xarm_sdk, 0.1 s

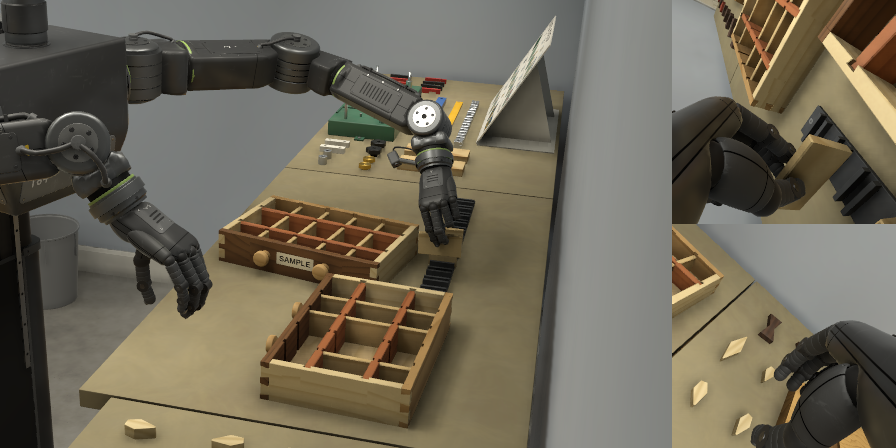R 522 -253 218, 0 0 -100, 96 27 0, 39, tips 13 14 104, 18 65 106, 3 65 105, -10 65 103, -23 67 91. L 577 400 80, 33 9 -94, -28 96 0, 3, tips 12 -31 104, 20 -47 106, 5 -48 105, -8 -34 53, -18 -33 48. Base. Camera 1162 -1037 720, -45 81 -38, 87 50 4
right.set_servo_cartesian([522.3, -253.4, 217.8, 179.9, -0.2, 105.8])
right.set_gripper_position(407)
right.move_thumb(12.5, 13.6, 104.3)
right.move_index(17.8, 64.8, 105.6)
right.move_middle(2.9, 65.0, 105.4)
right.move_ring(-10.5, 65.5, 102.6)
right.move_little(-23.0, 67.1, 91.3)
left.set_servo_cartesian([576.9, 399.9, 80.2, -179.8, 19.8, -163.7])
left.set_gripper_position(35)
left.move_thumb(12.3, -31.5, 104.1)
left.move_index(19.8, -47.1, 105.8)
left.move_middle(4.9, -47.7, 104.8)
left.move_ring(-8.4, -34.1, 53.4)
left.move_little(-17.5, -33.2, 48.2)
base.move(0.0, 0.0, 0.0)

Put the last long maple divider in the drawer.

right.set_servo_cartesian([522.4, -253.6, 217.7, 179.9, -0.3, 105.8])
right.move_thumb(12.4, 13.8, 104.3)
right.move_index(17.8, 65.1, 105.6)
right.move_middle(2.9, 64.1, 105.4)
right.move_ring(-10.4, 65.5, 102.5)
left.set_servo_cartesian([581.2, 349.9, 103.2, -180.0, 18.7, -164.3])
left.set_gripper_position(0)
left.move_thumb(14.4, -46.3, 98.6)
left.move_index(18.3, -38.7, 102.3)
left.move_middle(4.4, -42.2, 102.5)
left.move_ring(-8.4, -34.2, 52.1)
left.move_little(-17.0, -33.2, 46.6)
base.move(0.0, 0.1, 0.0)
